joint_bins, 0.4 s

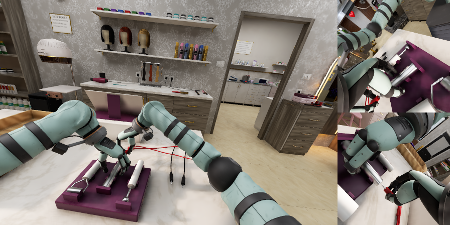R joints 91 35 -38 64 110 -95 2, 666 -55 938, 2 -1 -100, 38 92 0, 7, tips 14 28 104, 20 49 105, 5 48 105. L joints 100 32 -55 62 145 -103 -27, 578 -13 940, 0 0 -100, 36 93 0, 39, tips 13 -14 104, 20 -65 105, 5 -65 105. Torso joints 136. Base. Camera 236 -34 1281, 86 -37 -36, -36 -93 10

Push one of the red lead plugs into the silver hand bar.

128 128 128 128 128 128 128 0 128 128 128 128 128 128 128 128 128 122 126 128 128 122 132 123 122 128 128 128 128 128 128 128 128 128 128 128 128 128
